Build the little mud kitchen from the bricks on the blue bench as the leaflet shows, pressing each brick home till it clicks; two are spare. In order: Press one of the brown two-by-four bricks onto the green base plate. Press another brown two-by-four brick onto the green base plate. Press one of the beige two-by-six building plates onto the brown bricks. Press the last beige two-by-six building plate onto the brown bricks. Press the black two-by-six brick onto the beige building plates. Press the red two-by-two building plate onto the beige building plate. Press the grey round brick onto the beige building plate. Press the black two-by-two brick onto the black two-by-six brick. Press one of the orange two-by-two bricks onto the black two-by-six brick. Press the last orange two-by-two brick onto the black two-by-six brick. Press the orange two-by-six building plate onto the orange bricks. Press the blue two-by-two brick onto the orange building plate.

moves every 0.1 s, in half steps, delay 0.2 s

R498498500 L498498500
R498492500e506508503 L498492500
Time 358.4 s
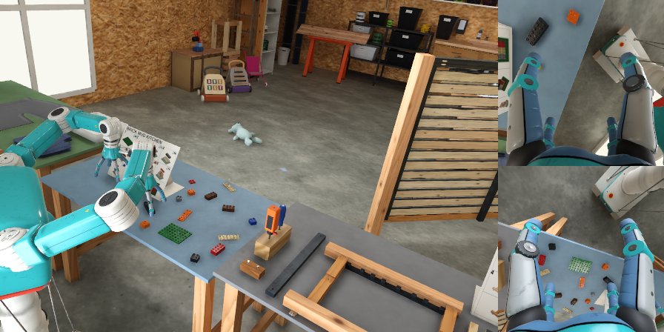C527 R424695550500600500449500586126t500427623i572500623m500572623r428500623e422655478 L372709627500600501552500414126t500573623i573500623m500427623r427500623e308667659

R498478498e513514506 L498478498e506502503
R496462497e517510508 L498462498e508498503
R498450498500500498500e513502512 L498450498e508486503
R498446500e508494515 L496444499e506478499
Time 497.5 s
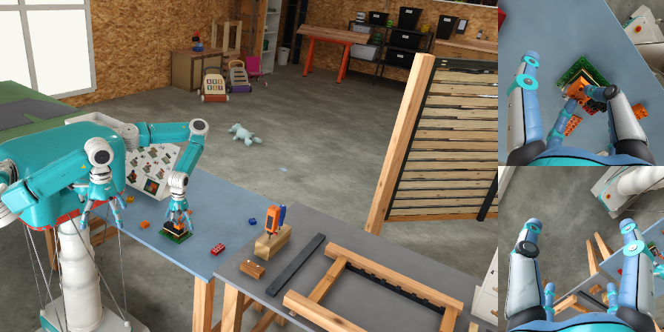C527 R407673495500600500558500582126t500427623i572500623m500572623r428500623e348651467 L447756607504600497443500418018t500514623i575500622m500482623r424500622e458671673

L500502500
hold
hold
L498508502
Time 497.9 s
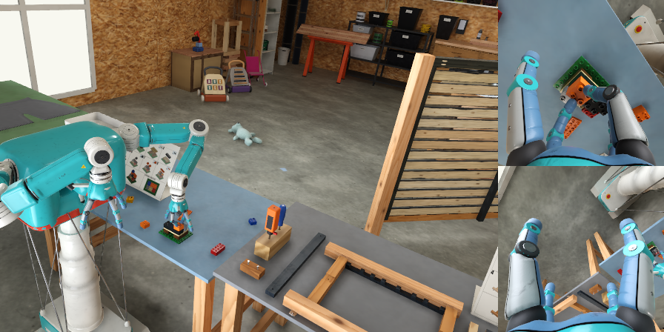C527 R407672495500600500558500582126t500427623i572500623m500572623r428500623e348651467 L447757607504600497443500418018t500513623i575500622m500482623r424500622e458672673

L497516504
L497520504
L497520504
hold
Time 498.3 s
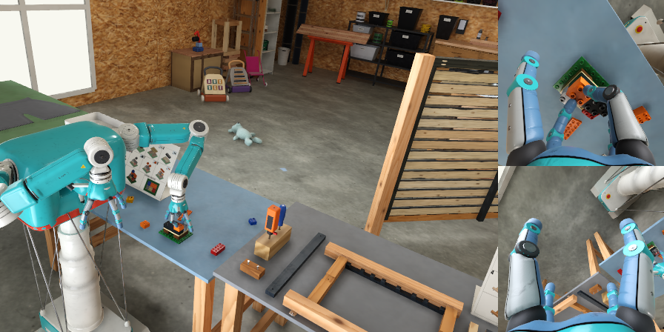C527 R407672495500600500558500582126t500427623i572500623m500572623r428500623e348651467 L447758607504600497443500418018t500513623i575500622m500482623r424500622e458673672

hold
hold
L499510504t500493497i502500499m500514495r498500499
L500500502t500498499i510500494m500509498r490500495
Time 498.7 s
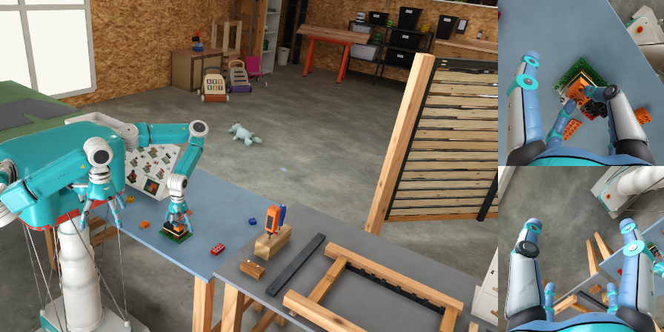C527 R406672495500600500558500582126t500427623i572500623m500572623r428500623e348651467 L447759607505600497443500418019t500513622i575500622m500481622r424500622e458673672

L498498502t500503500i512500494m500503500r484500490
L498496502t500505500i518500488m500501500r485500490
L498486500t500505500i513500491r489500492
L498472500i506500495m500499501r493500494
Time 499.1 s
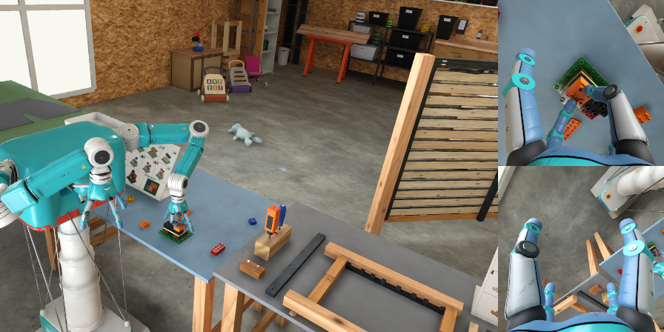C527 R407673495500600500558500582126t500427623i572500623m500572623r428500623e348651467 L447758607504600497443500418018t500514623i582500618m500482623r417500618e458673672

L500462500i503500497m500499500
L498462502t500500501i503500497r497500498
L498474502r499500499
Lt500499500r499500499
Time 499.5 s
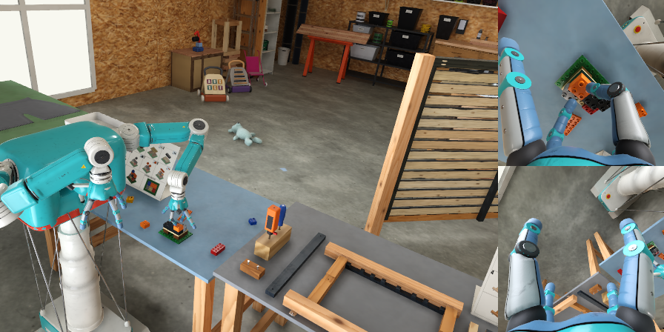C527 R407672495500600500558500582126t500427623i572500623m500572623r428500623e348651467 L447755607504600497443500418023t500519623i593500611m500482623r406500610e457670673

hold
hold
B496500500
B485500500
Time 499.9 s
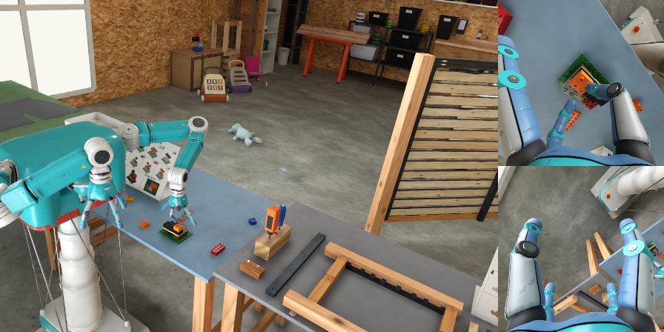C527 R407672495500600500558500582126t500427623i572500623m500572623r428500623e348651467 L447751607504600497443500418023t500518623i596500609m500482623r404500608e457669674

B471500500
Lr500500501 B459500500
B450500500
B446500500
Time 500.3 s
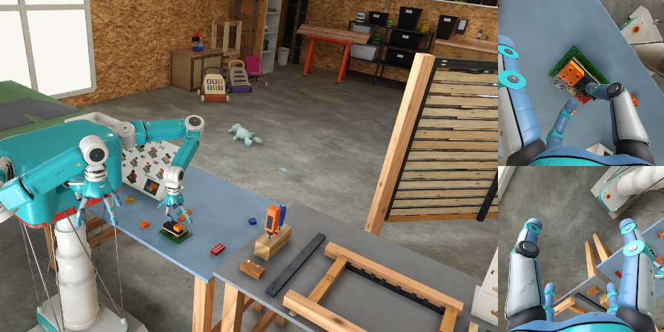C527 R400673500500600500558500582126t500427623i572500623m500572623r428500623e342651471 L440751612504600497443500418023t500518623i596500609m500482623r404500608e451669678

B447500500
L500498500 B453500500
B463500500
B477500500
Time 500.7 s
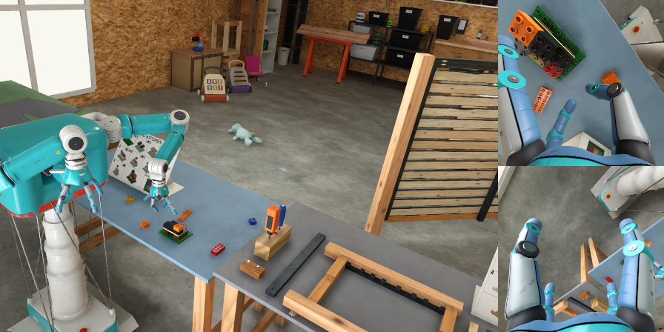C527 R381672514500600500558500582126t500427623i572500623m500572623r428500623e324651484 L421751626504600497443500418023t500518623i596500609m500482623r404500609e433669691

hold
hold
hold
hold
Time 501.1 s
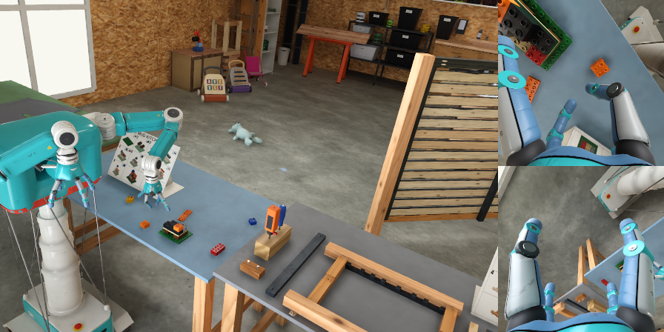C527 R375672518500600500558500582126t500427623i572500623m500572623r428500623e316651490 L415751630504600497443500418023t500518623i596500609m500482623r404500609e425669697

hold
hold
hold
hold
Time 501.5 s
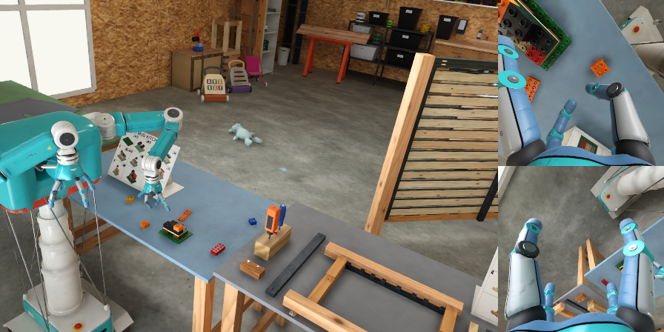C527 R374672518500600500558500582126t500427623i572500623m500572623r428500623e316651490 L415751630504600497443500418023t500518623i596500609m500482623r404500609e425669697

hold
L485498494502504502500
L472502486502508502500
L468504484502508502500
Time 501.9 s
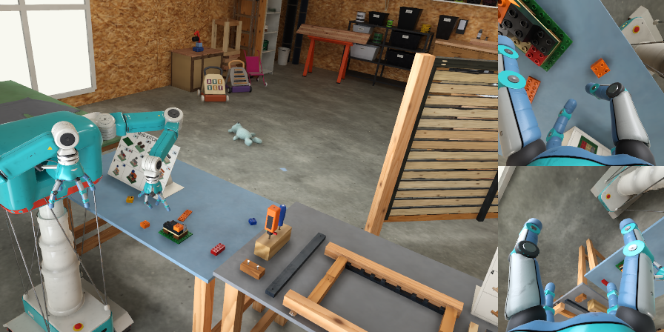C527 R375672518500600500558500582126t500427623i572500623m500572623r428500623e316651490 L415751630504600497443500418023t500518623i596500609m500482623r404500609e425669697

L468508486504508503500
L474516486504508503500
L479522489502508502500
L485528494
